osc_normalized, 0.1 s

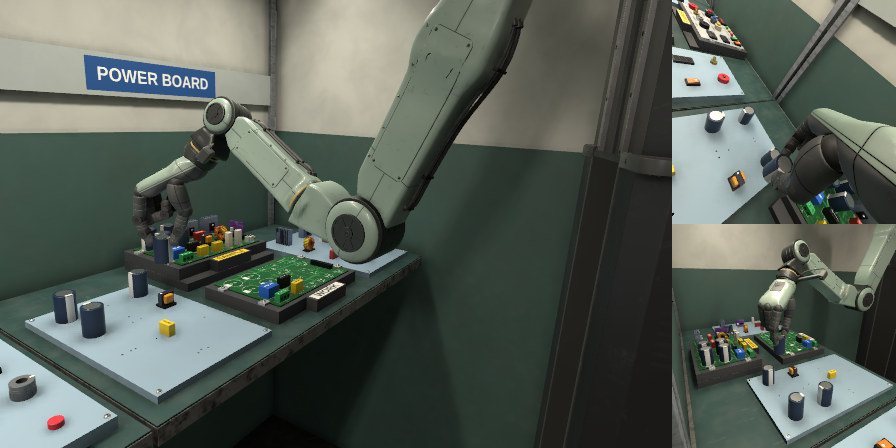R 644 -96 123, 1 1 -100, 97 25 1, 13, tips 19 35 147, 20 81 150, 9 54 76, -13 52 67. Camera 93 596 370, 27 -93 -24, -96 -29 4

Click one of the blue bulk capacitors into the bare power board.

[-0.034, -0.038, -0.001, 0.002, -0.003, -0.113, 1.00, 0.000, 0.000, 0.000, 0.000, 0.000, 0.000, 0.000, 0.000, 0.000, 0.000, 0.000, 0.000]
